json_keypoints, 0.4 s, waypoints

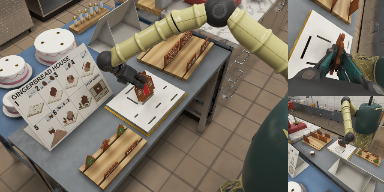R 747 92 126, -26 -57 -78, -91 -13 40, 7. Camera 65 692 1082, 48 -44 -76, -68 -73 -1
{"arm": {"points": [778.4, 160.7, 219.4, 759.2, 93.8, 120.7, 734.7, 90.2, 131.6]}}

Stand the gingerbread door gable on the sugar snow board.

{"arm": {"points": [779.4, 160.3, 208.3, 760.0, 93.6, 109.4, 734.7, 90.0, 120.7]}}
